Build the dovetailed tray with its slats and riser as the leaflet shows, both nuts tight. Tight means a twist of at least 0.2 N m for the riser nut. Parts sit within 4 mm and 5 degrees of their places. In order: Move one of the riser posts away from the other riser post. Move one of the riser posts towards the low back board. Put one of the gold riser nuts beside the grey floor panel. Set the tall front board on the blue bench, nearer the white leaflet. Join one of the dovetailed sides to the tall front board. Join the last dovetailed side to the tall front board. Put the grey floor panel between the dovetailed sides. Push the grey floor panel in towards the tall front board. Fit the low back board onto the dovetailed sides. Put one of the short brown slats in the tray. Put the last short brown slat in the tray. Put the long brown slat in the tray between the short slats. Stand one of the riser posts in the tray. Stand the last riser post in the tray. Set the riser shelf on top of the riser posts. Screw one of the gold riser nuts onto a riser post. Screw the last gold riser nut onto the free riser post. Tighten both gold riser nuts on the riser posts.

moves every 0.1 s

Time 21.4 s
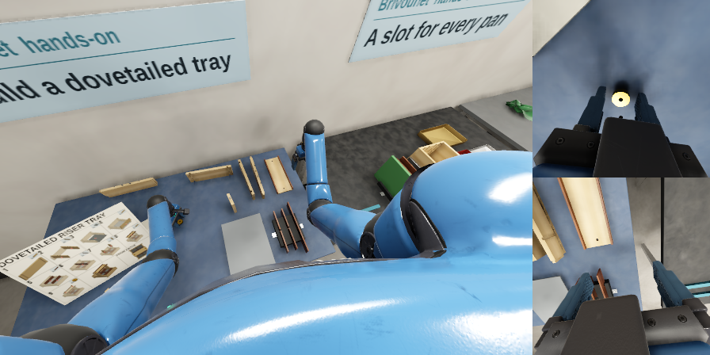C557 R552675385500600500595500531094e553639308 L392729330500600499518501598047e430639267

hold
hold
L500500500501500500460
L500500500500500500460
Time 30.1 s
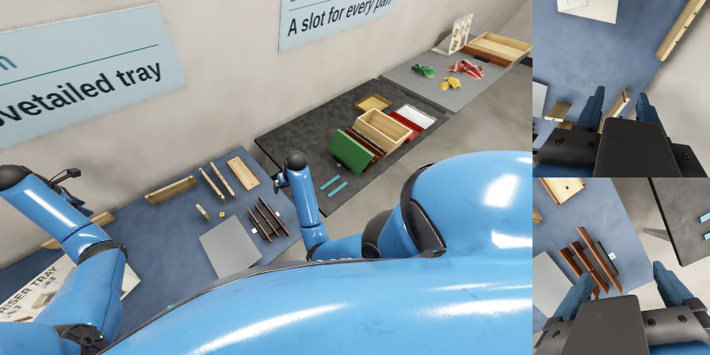C558 R529675352497599511595500531094e551649275 L338653316494600504421493561050e400624269

B491508427
B491507429
B492506435
B493506442
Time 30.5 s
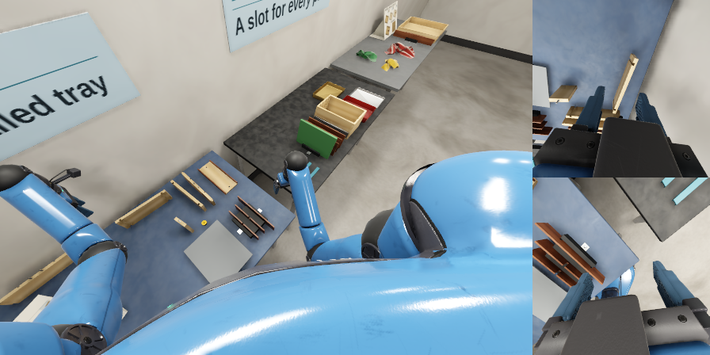C557 R529675352497599511595500531094e551649275 L338653316494600504421493561050e401624269

B494505451
B495504461
B496503472
B498502484
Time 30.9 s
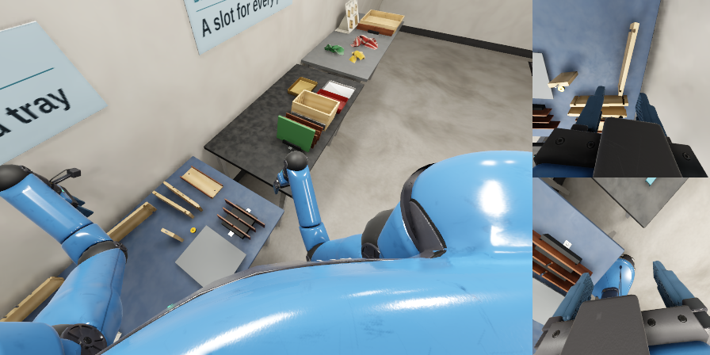C557 R529675352497599511595500531094e551649275 L338653316494600504421493561050e400624269

hold
hold
B500500500
R500502500 L500502500
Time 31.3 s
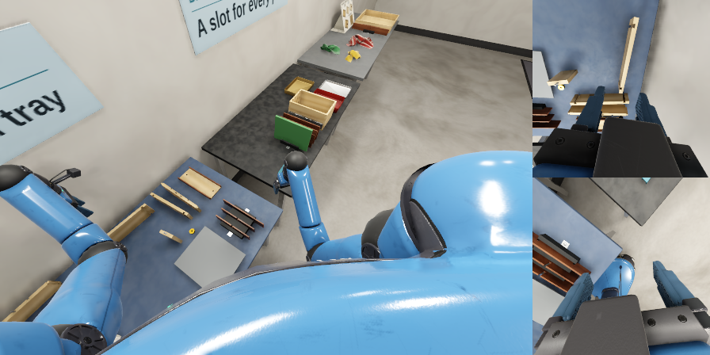C557 R529675352497599511595500531094e551649275 L338653316494600504421493561050e401624269

R500506500e500507500 L501506500e500507500
R501512499e500513500 L501511499e500513500
R500516500e500518500 L500516500e500517500
R500520500e500519499 L499521500e500519500
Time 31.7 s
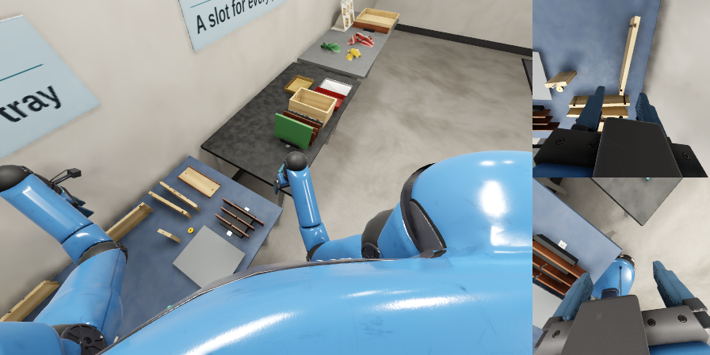C557 R529675352497599512595500531094e551649275 L338653316494600505421493561050e400624269

R500525500e501520498 L500526500e501521499
R500523500e500520498 L500523500e501521499
R500519500e500520500 L500519500e500520500
R500518500e500520500 L500518500e500520500
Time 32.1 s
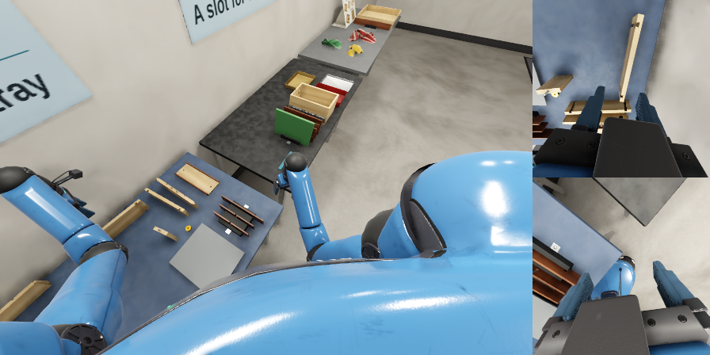C557 R529676352497599511595500531094e551649274 L338654316494600504421493561050e401624269

R500520500e500520500 L500519500e500520500
R500520500e500520500 L500520500e500520500
R500519500e500520500 L500519500e500520500
R500519500e500520500 L500519500e500520500
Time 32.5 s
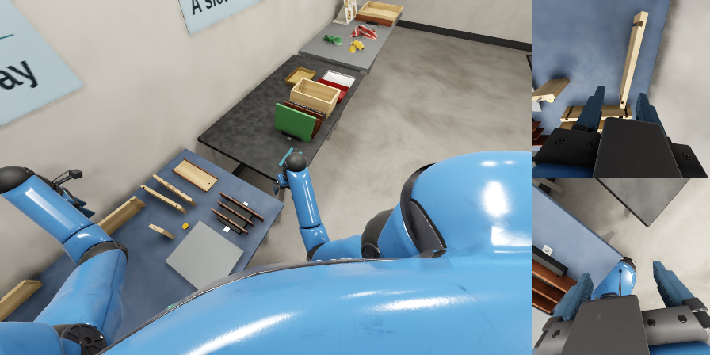C557 R529676352497599511595500531094e551649274 L338654316494600504421493561050e401624269

R500520499e500520499 L500520500e500520500
R500519499e500520500 L501519499e500520500
R501518500e500520500 L501518499e500520500
R501519500e500520500 L500519500e500520500
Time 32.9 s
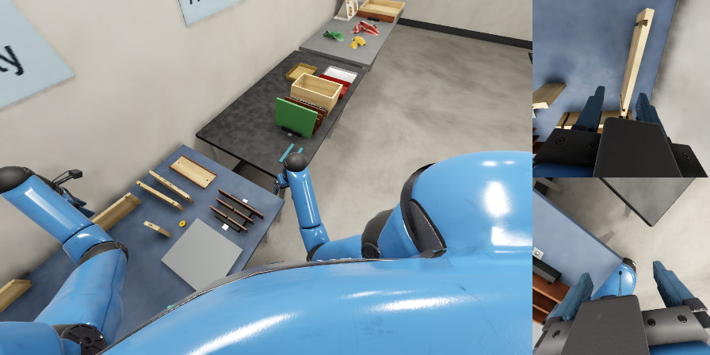C557 R529676352497599512595500531094e551649274 L338654316494600504421493561050e401624269

R500520500e500520500 L500520500e500520500
R500520500e500520500 L500520500e500520500
R500519500e500520500 L500519500e500520500
R500519500e500520500 L500519500e500520500
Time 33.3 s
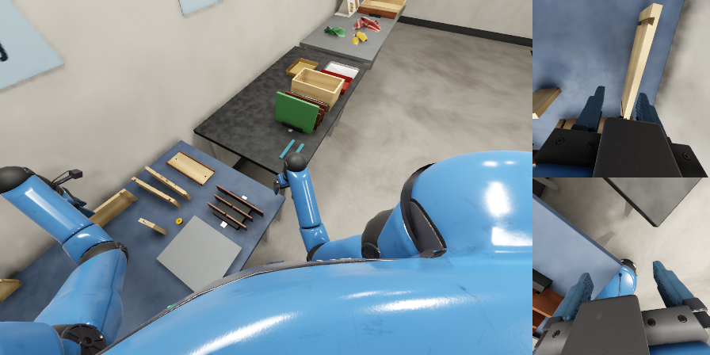C557 R529676352497599511595500531094e551649274 L338654316494600504421493561050e401624269

R500519500e500520500 L500519500e500520500
R500517500e500520501 L500516500e499519501
R500511500e499517502 L500511500e499516501
R500505500e500510502 L500506500e499509501
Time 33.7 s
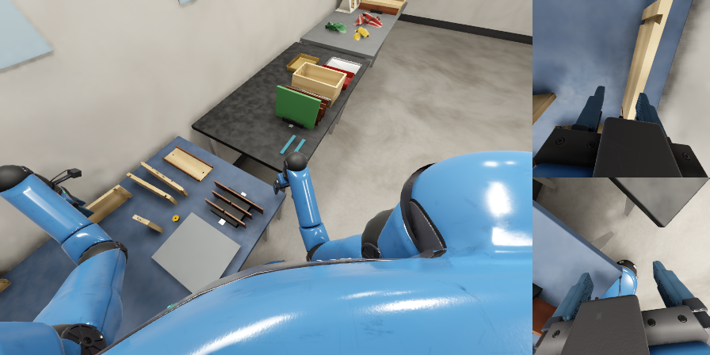C557 R529675352497599512595500531094e551649275 L338653316494600504421493561050e401624269

hold
hold
hold
hold
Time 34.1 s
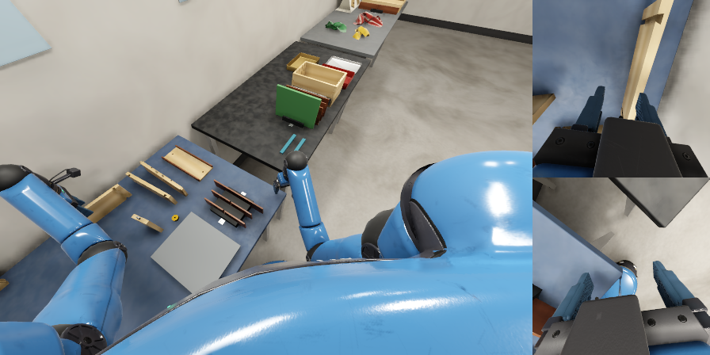C557 R529674352497599512595500531094e551649275 L338653316494600504421493561050e400624269

hold
L496495503
L492489507
L489484511499500499500
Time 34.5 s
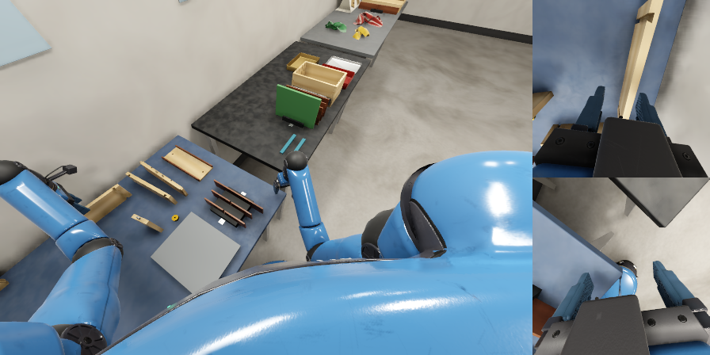C557 R529674352497599511595500531094e551649275 L335650318495600504421493561050e399621271

L487482513498500498500
L489484511498500498500
L492489507499500498500
L496494503
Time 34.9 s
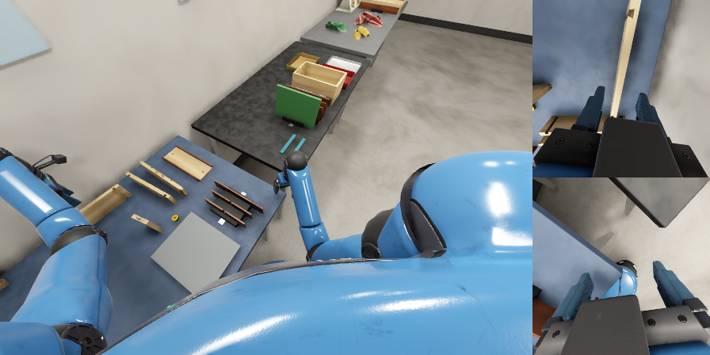C558 R529674352497599511595500531094e551649275 L331643322498600502421497561050e393612276

hold
L501500500
hold
hold
hold
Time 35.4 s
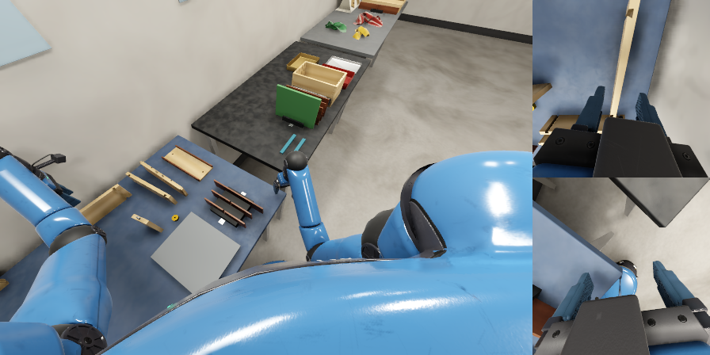C557 R529674352497599511595500531094e551649275 L331643322498600502421497561050e392611276

L499513498499500499500
L499526497
L499534497499500499500
L499536498499500499500
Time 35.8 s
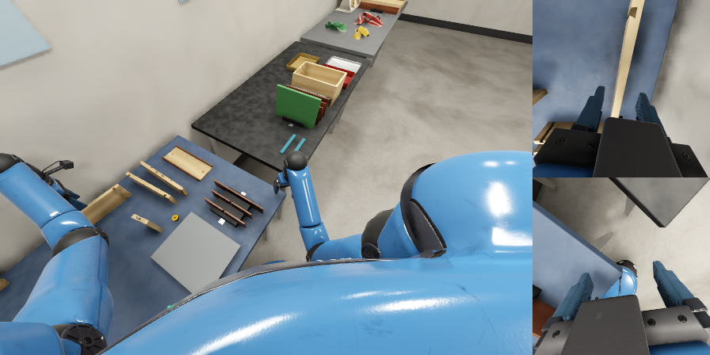C557 R529674352497599511595500531094e551649275 L331651322499600501421499561050e393613275

L499532499
L500526499
L500519499500500500500
L500515500
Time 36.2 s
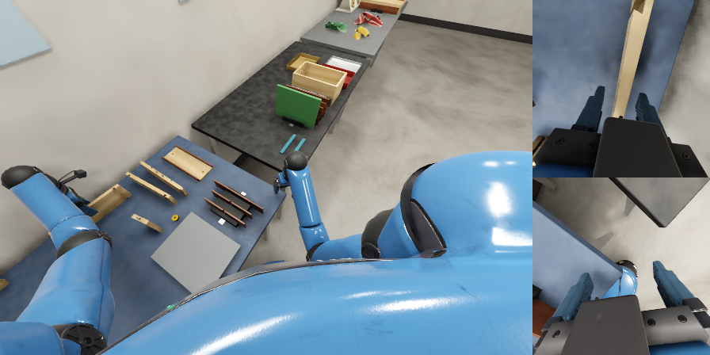C557 R529674352497599511595500531094e551649275 L330665321500600500421500561050e394615274

L500513500
L500513500
L500513500
L500512500
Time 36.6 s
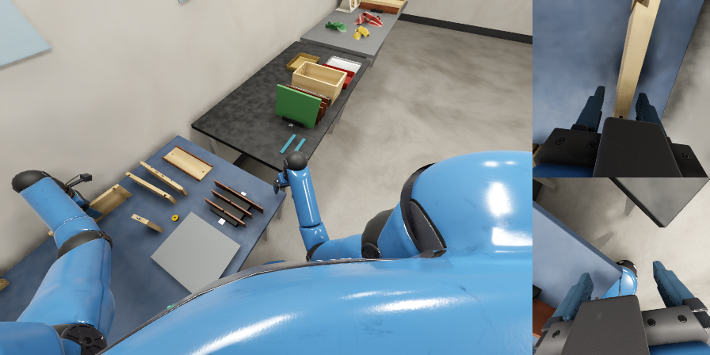C557 R529674352497599511595500531094e551649275 L330671321500600500421500561050e394615274

L500507500
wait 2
L500499500500500500460
L500499500500500500460
L500500500500500500460
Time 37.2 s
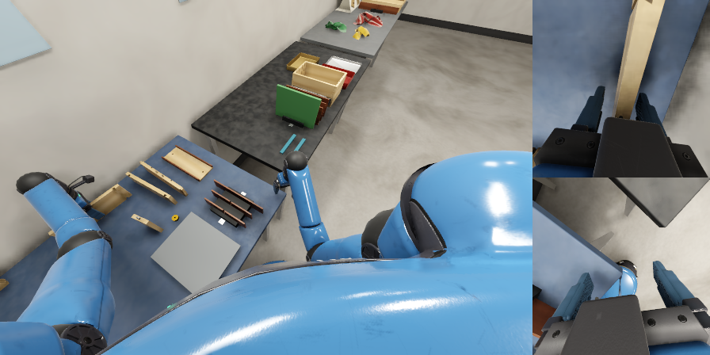C557 R529674352497599511595500531094e551649275 L330673321500600500421500561050e394615274

hold
L500499499500500500460
L500499500500500500467
hold
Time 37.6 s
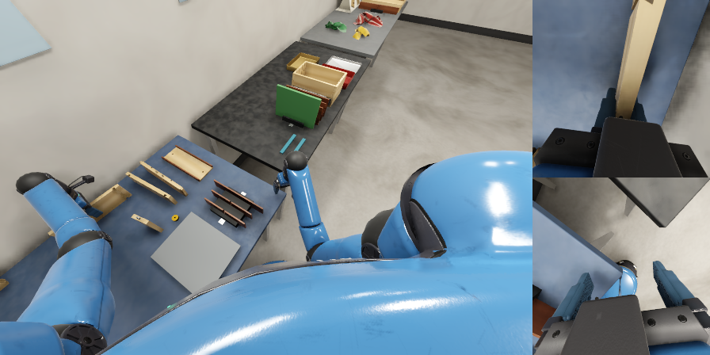C557 R529674352497599511595500531094e551649275 L330673321500600500421500561020e394615274

hold
hold
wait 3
R500492501503500501460 L502488500
R500483501506500502460 L506474502
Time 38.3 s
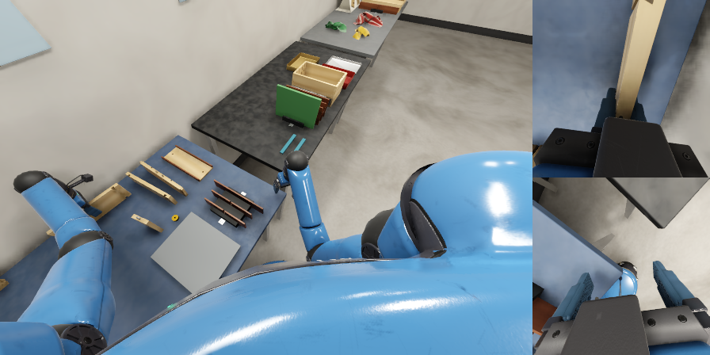C558 R529672352496599515595500531094e551649275 L331670321500600500421500561019e395615273

R500474502509500502460 L517462508500503500500
R500470502510500503500 L530456513501505501500
R501475502508500503469 L540459519504507504500
R501482502506500502500 L546467524507508508500
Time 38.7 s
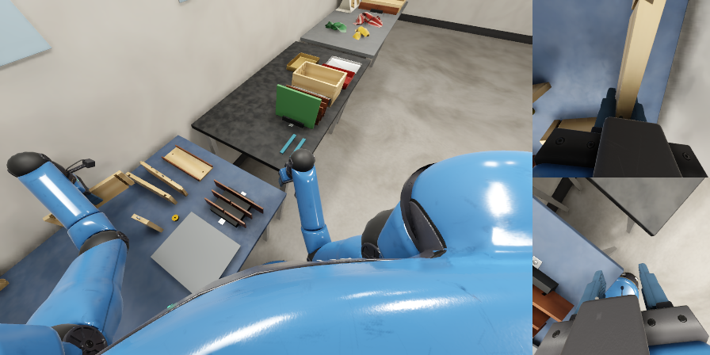C557 R529661353492596527595499531050e552649274 L345653329495600505426493567019e401620275

R500491501504500501500 L552478527509509509500
R500498500 L555486529509509508500
L556490528507509505500
L557492528506510503500
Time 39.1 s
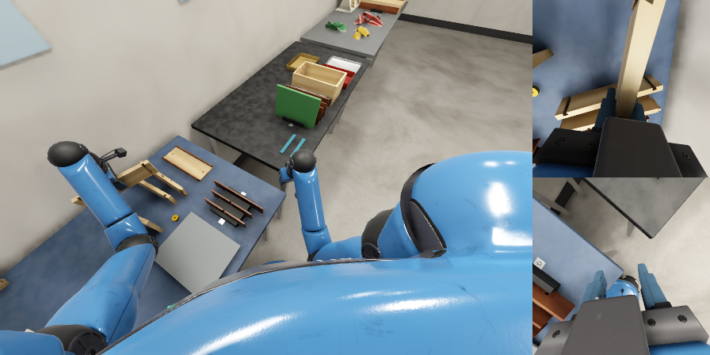C557 R529659353491595530595499531050e552649273 L369646341486597518438477575019e417630275

L558493528505510502500
L559493528505510501500
L559494528504510500500
L558494527503510500500
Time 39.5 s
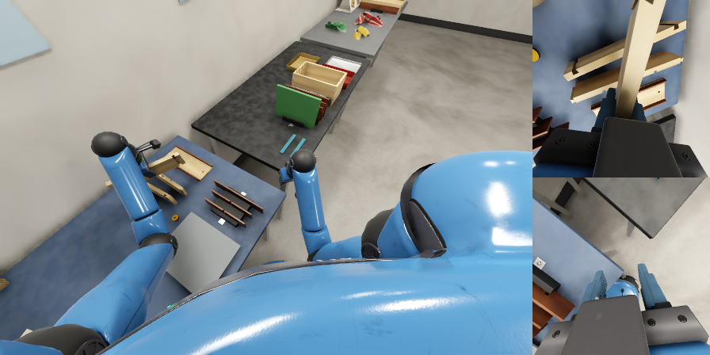C557 R529659353491595530595499531050e552649273 L395644354487596526450471582019e428633278

R500499500 L558493527502510499500
L559493527501510499500
L559494526500510499500
L558494526499510498500
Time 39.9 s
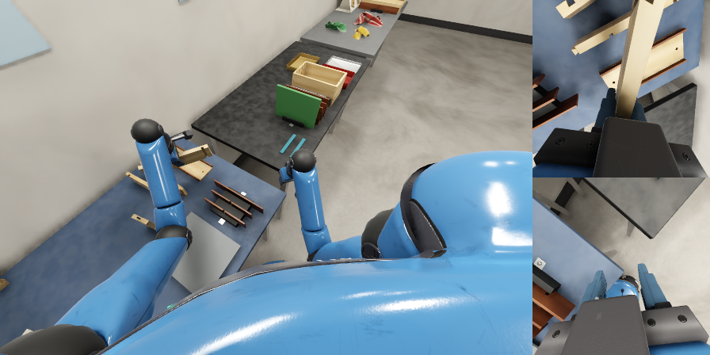C557 R529659353491595530595499531050e552649273 L418642364492595529462470588019e438632284

L556494525499509498500
L552494522498508499500
L539495516497507499500
L525496511498505499500
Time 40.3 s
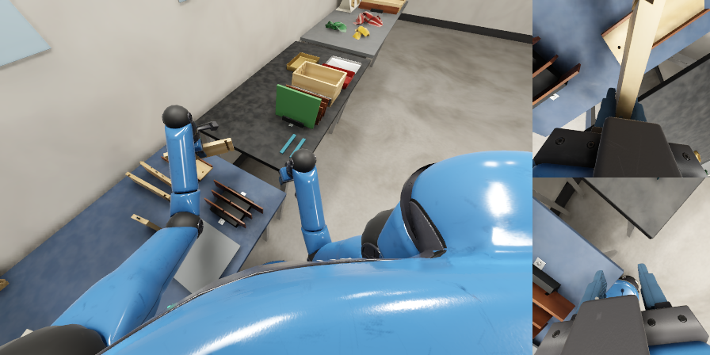C558 R529659353491595530595499531050e551649273 L440640374497597526473475593019e447626292

L512497505
hold
hold
hold
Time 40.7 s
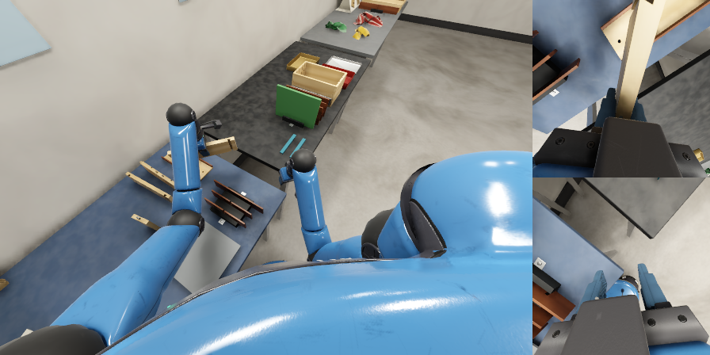C557 R529659353491595530595499531050e552649273 L443639375498597525474475593019e448625293

hold
B500502506
B500506517
L499499499 B499510530
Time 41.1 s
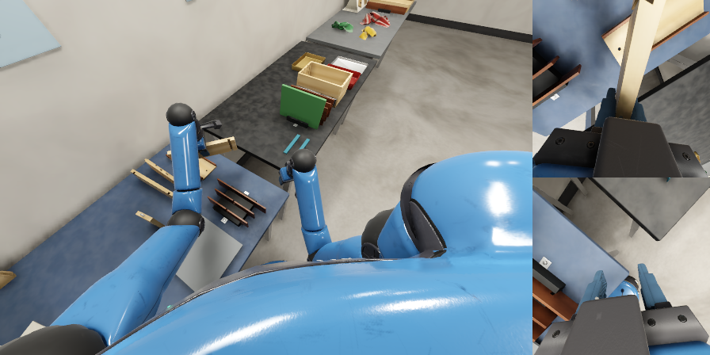C558 R528659353491595529595499531050e551649272 L442639375498597525474475593019e448625294

B498513541
B498517551
B498520559
B497521566
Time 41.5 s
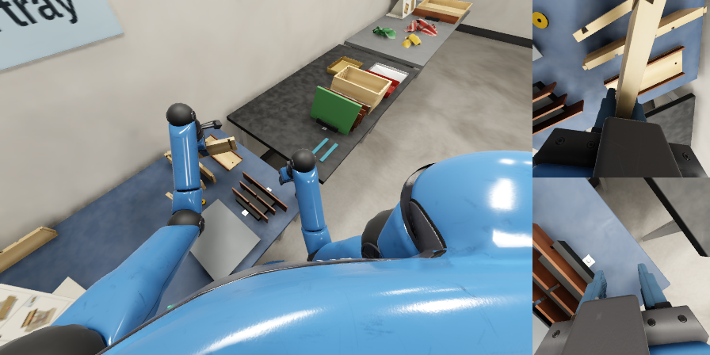C558 R529659353491595530595499531050e554649272 L443639375498597525474475593019e451625295

B497522571
B497524574
B496525574
B496524573
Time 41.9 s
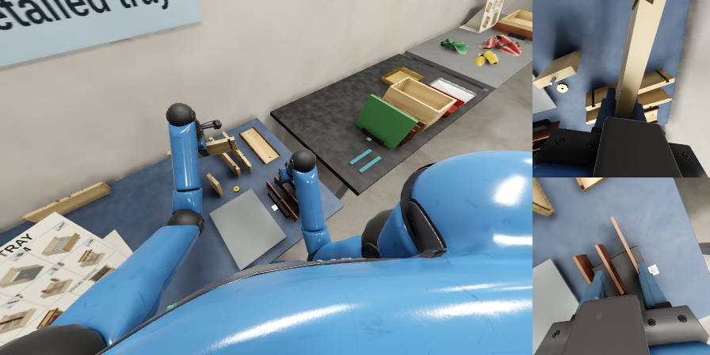C558 R529659353491595529595499531050e554649272 L443640375498597525474475593019e451625295

B497523571
B498521565
B498518558
B498515549
